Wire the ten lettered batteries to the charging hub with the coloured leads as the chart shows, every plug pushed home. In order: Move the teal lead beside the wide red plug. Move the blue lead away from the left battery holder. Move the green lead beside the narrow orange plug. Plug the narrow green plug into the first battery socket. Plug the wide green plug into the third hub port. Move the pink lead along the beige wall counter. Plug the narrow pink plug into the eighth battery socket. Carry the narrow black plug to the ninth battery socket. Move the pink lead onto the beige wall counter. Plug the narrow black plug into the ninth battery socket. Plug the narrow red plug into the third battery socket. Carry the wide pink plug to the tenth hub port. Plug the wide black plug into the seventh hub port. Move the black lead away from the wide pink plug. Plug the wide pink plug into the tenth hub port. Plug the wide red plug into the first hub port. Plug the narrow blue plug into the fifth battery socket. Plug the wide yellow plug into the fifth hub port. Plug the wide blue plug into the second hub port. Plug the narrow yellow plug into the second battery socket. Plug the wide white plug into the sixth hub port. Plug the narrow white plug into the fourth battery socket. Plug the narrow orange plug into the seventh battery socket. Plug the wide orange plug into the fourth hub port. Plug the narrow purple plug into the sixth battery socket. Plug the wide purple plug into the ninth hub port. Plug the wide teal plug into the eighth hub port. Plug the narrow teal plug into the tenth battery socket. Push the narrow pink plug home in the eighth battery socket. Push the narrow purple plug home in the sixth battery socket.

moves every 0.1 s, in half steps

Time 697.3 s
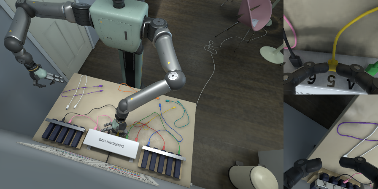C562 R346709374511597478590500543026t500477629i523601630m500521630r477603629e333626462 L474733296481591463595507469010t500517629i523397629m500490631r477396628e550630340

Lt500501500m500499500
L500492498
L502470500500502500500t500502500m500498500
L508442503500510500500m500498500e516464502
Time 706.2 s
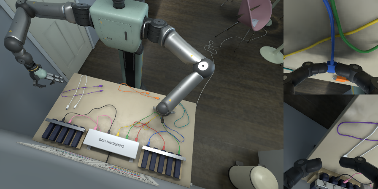C562 R346710374511597478590500543026t500477629i523601630m500521630r477603629e333626462 L553736346511590542401507511010t500515630i523399630m500488631r477398630e586625356

L501450494
L502460502
L502470500
L500484502500500500500
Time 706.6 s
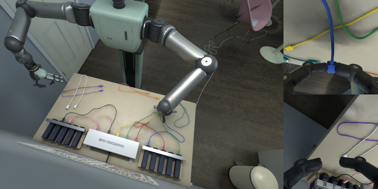C562 R346709374511597478590500543026t500477629i523601630m500521630r477603629e333626463 L554728344511590541401507511010t500515630i523399630m500488631r477398630e588621358

L500494502
hold
hold
L486510522500478500500
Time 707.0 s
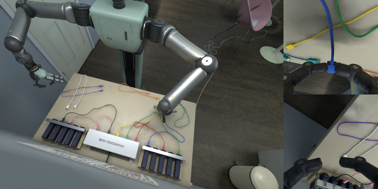C562 R346710374511597478590500543026t500477629i523601630m500521630r477603629e333626462 L553727345510590542401507508010t500515630i523399630m500488631r477398630e588621358

L470518540500454500500
L461504530500440502500e528510527
L454484509500432502500
L452474497500430502500
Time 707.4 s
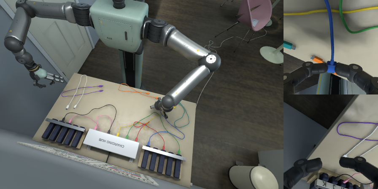C562 R346709374511597478590500543026t500477629i523601630m500521630r477603629e333626463 L543727350490591541407507463010t500515630i523399630m500488631r477398630e595624363

L452472495500430502500
L451472492500428502500
L451476490502430500500
L452480486502428500500
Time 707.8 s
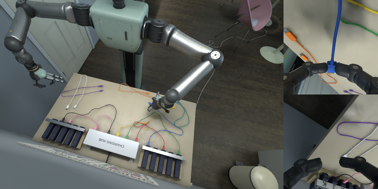C562 R346709374511597478590500543026t500477629i523601630m500521630r477603629e333626462 L531722347470591530440507420010t500515630i523399630m500488631r477398630e602626371

L450484484500428502500
L452488482500430502500e517504523
L450490480500430502500e510500514
L451492478500428502500
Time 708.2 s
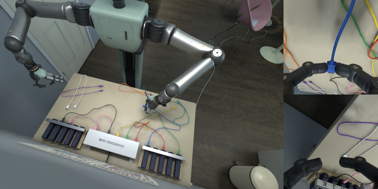C562 R346709374511597478590500543026t500477629i523601630m500521630r477603629e333626462 L520720343459591511489507401010t500515630i523399630m500488631r477398629e605627376

L451494476500428502500
L454496473500428502500
L457498467500430502500
L460500459500430502500
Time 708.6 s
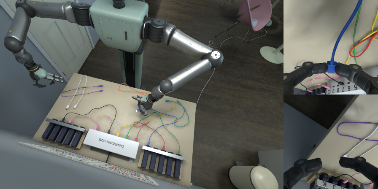C562 R346709374511597478590500543026t500477629i523601630m500521630r477603629e333626462 L510720335459590488542507409010t500515630i523399630m500488631r477398629e604628374

L465502452500428500500e461498449
L470508445500428500500e451496440
L474514435500430502500e443500437
L483522429500436502500e440508442
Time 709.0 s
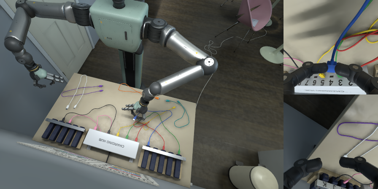C562 R346710374511597478590500543026t500477629i523601630m500521630r477603629e333626462 L503722321471590469582507443010t500515630i523399630m500488631r477398629e593628362

L491524428500448500500e443510449
L495524439498466500500e453510462
L495520451498482500500e464510474
L492528444498484498500e456514469
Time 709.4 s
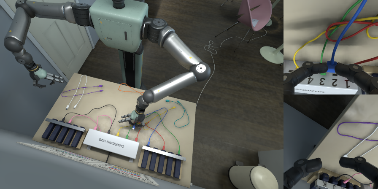C562 R346710374511597478590500543026t500477629i523601630m500521630r477603629e333626462 L502728307480590462593506464010t500515630i523399630m500488631r477398629e583630354

L490536436497482495500e441520465
L488528446496486497500e450514472
L491516464
L498504484
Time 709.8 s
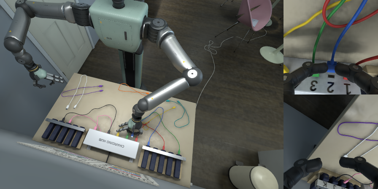C562 R346710374511597478590500543026t500477629i523601630m500521630r477603629e333626462 L499734296485590460596504471010t500515630i523399630m500488631r477398629e574633348

L502498498500500500500
hold
hold
L502500500
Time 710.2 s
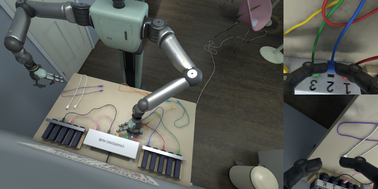C562 R346709374511597478590500543026t500477629i523601630m500521630r477603629e333626463 L499733296485590460596504471010t500515630i523399630m500488631r477398629e573633348

L502500498
L499500492505498497500
L496500485509498493500
L497498483507498495500
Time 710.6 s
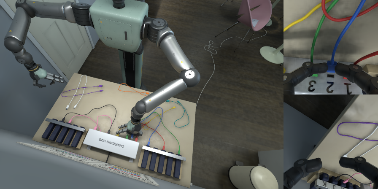C562 R346709374511597478590500543026t500477629i523601630m500521630r477603629e333626463 L499734294488592463596502473010t500515630i523399630m500488631r477398629e570633346

L498498486
L500498490
L500498488
L500498486500502500500
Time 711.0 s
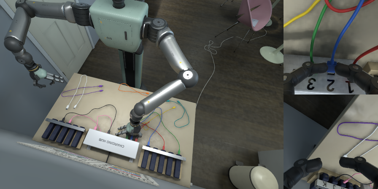C562 R346709374511597478590500543026t500477629i523601630m500521630r477603629e333626463 L498734292488593464596501473010t500515630i523398630m500488631r477398629e568633345

L499498480500504500500
L498498473498504500500i500501501r500499498
L496498471
L494498471r500498498
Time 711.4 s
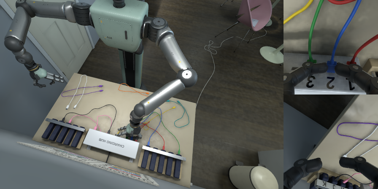C562 R346709375511597478590500543026t500477629i523601630m500521630r477603629e333626462 L498733290488593465595501470010t500515630i523398630m500488631r477398630e566633345

Lr500494494
L497498479
hold
L497498483r500494494
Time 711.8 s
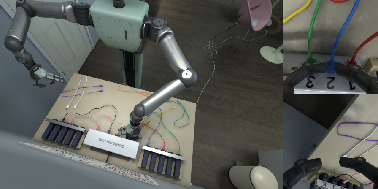C562 R346709375511597478590500543026t500477629i523601630m500521630r477603629e333626462 L498733290488593465595501469010t500515630i523398630m500488631r477397628e566633345

L498498486
hold
Lr500501501
Lr500503503
Lr500504504
L498498488t500496497i500499499m500514492r500505504
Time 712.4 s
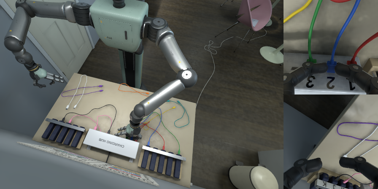C562 R346709375511597478590500543026t500477629i523601630m500521630r477603629e333626462 L498733290488593465595501470010t500515630i523398630m500488631r477394626e566633345

L499498492t500503499m500494500r500504504
L500498498t500508499m500489500r500504504
Lt500508499m500487500
L502496498t500508500i500499499m500492500
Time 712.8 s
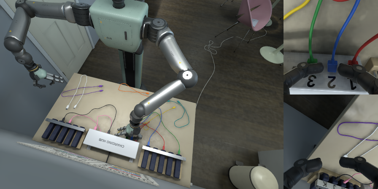C562 R346710374511597478590500543026t500477629i523601630m500521630r477603629e333626462 L498733290487592464595501469023t500521628i523397629m500480630r477396628e567633345

L504486499t500506500m500495501r500504504
L502470500m500496501r500504503
L502450502t500500501m500498501r500504503
L503438505t500498501i500499499m500501501r500501501e506466503
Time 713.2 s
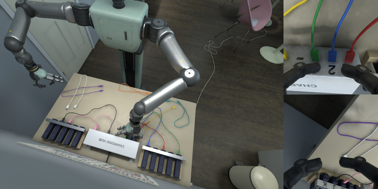C562 R346710374511597478590500543026t500477629i523601630m500521630r477603629e333626463 L498726290488592464595501470031t500525629i523398629m500477630r477401632e568630345

L505432507502496502500m500503500r500499499
L510432512502490500500t500498500r500498498
L541444533500472500500r500499499
L576460558500454502500t500499500r500496496
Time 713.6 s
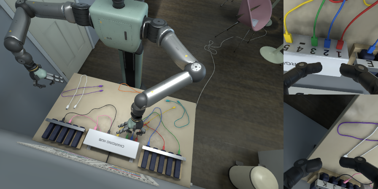C562 R346710374511597478590500543026t500477629i523601630m500521630r477603629e333626463 L504713295493592462599501485026t500523629i523398630m500479630r477401633e573623348

L597480570502440502500r500496496e550488530
L602496570502430502500e537490524
L601502566500424500500r500498498e522470518
L596502561500422500500e508456511
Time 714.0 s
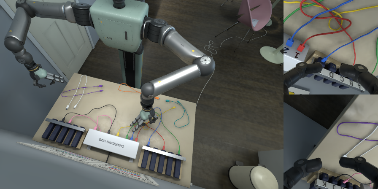C562 R346709374511597478590500543026t500477629i523601630m500521630r477603629e333626463 L527712309511592463593503537025t500523629i523398630m500480630r477402633e583619354

L596500559500420500500r500498498e506456511
L594502557500422500500e504462511
L596506561502420500500e512478514
L594510561502422500500r500498498e518490517
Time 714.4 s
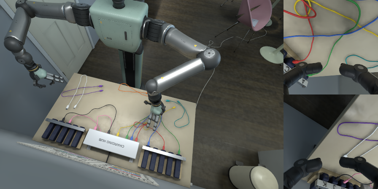C562 R346710374511597478590500543026t500477629i523601630m500521630r477603629e333626463 L547712322529592475556504583025t500522629i523398630m500480630r477403634e586612358

L595520565500422500500e521498519
L597530570498422500500e534512528
L592544575500428500500r500496497e540530532
L583556578500436500500e543540537
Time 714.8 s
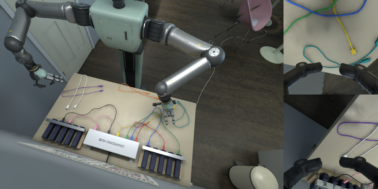C562 R346710374511597478590500543026t500477629i523601630m500521630r477603629e333626462 L568720338538592494503505600025t500522629i523398630m500480630r477404635e594615364

L572560574500452498500e543548539
L558556559500470498500r500496496e533540533
L540552543r500496496
L523542524500496500500
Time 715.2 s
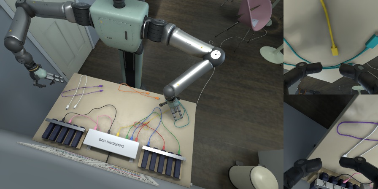C562 R346709374511597478590500543026t500477629i523601630m500521630r477603629e333625462 L579733349540592502484505599025t500522629i523398630m500480630r477401633e602623372

L508522511
L503506505
hold
hold
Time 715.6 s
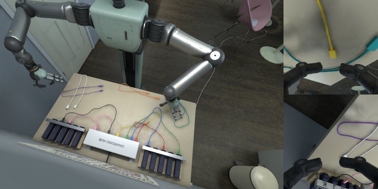C562 R346710374511597478590500543026t500477629i523601630m500521630r477603629e333626462 L579734350539592502483505598025t500522629i523398630m500480630r477401633e603625372

L502510500498502500500e500508500
L502522500e499518496
L502530502500502500500e497522495
L502530500e497522495
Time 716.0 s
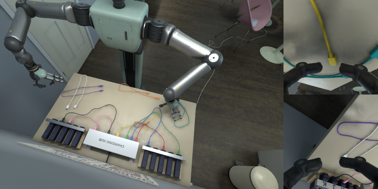C562 R346709374511597478590500543026t500477629i523601630m500521630r477603629e333626462 L580740350540592502485505599025t500522629i523398630m500480630r477401633e603628372

L502522500e498518498
L500514502e502514500
Le502506500
L502500502
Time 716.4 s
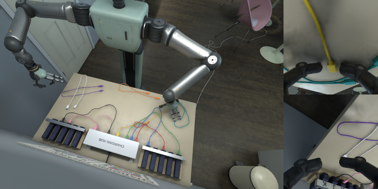C562 R346709374511597478590500543026t500477629i523601630m500521630r477603629e333626462 L580742349539592501485505599025t500522629i523398630m500480630r477401633e603631372

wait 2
Lt500498500i500499499m500502500
Lt500495500m500505500
hold
Lt500496500m500505500
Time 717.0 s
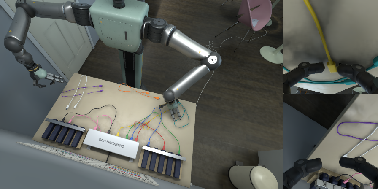C562 R346709374511597478590500543026t500477629i523601630m500521630r477603629e333626462 L580742350539592501485505599017t500519629i523399630m500484630r477401633e603631372

Lt500497500m500505500
Lt500497500m500505500
Lt500497499m500505500
Lt500496499m500505500
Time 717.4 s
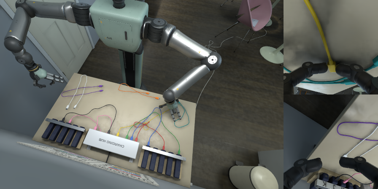C562 R346709374511597478590500543026t500477629i523601630m500521630r477603629e333626462 L580742350539592501485505599011t500516629i523399630m500488631r477401633e603631372

Lt500498498i500499499m500505498r500496497
Lt500491494i500501501m500514490r500499499
Lt500485489i500504504m500523482r500502502
Lt500483488i500507506m500524481r500507505
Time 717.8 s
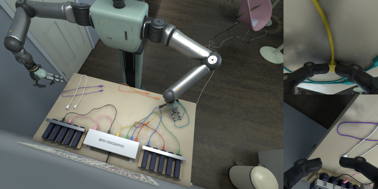C562 R346709374511597478590500543026t500477629i523601630m500521630r477603629e333626462 L580742349539592501485505599007t500515629i523400632m500490629r477401633e603631372

Lt500482488i500508506m500525481
Lm500526481r500506505
Li500507505r500507504
Lt500482487r500507504
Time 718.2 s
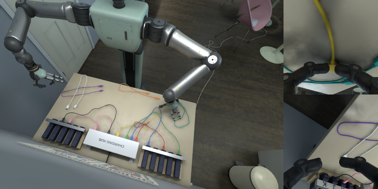C562 R346709374511597478590500543026t500477629i523601630m500521630r477603629e333626462 L580742349539592501485506599007t500515629i523403634m500491630r477410639e603631372

Li500506505r500507504
Lr500507504
Lr500507504
Li500507505r500507504
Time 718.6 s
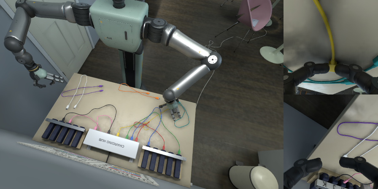C562 R346709374511597478590500543026t500477629i523601630m500521630r477603629e333626462 L580742349539592501485506599007t500515629i523403634m500491630r477418643e603631372

Li500508506
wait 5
L501500504
hold
L501498504
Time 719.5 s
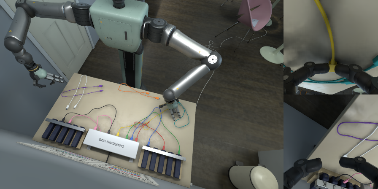C562 R346709374511597478590500543026t500477629i523601630m500521630r477603629e333626462 L580742349539592500485506599007t500515629i523405636m500491630r477421645e603631373

hold
L502498502
L502498502
L502498502
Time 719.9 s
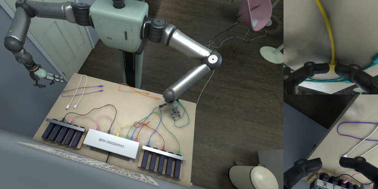C562 R346709374511597478590500543026t500477629i523601630m500521630r477603629e333626462 L580741349539592501485506599007t500515629i523407637m500491630r477421645e603631373

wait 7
Li500491492r500487492
Li500487489r500483490
Lr500483489
Li500490491r500485488
